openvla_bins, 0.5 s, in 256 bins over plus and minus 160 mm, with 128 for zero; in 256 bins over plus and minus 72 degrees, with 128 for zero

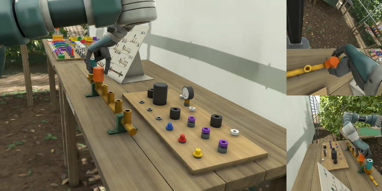R -172 -97 972, -4 94 33, -97 -12 22, 42, tips 15 18 124, 24 75 126, 6 75 126, -10 43 57, -22 41 51. Base. Camera 369, 4 -94 -34

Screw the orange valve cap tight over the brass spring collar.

128 127 129 133 27 92 130 128 128 128 128 128 128 128 128 128 128 126 133 128 127 132 128 128 128
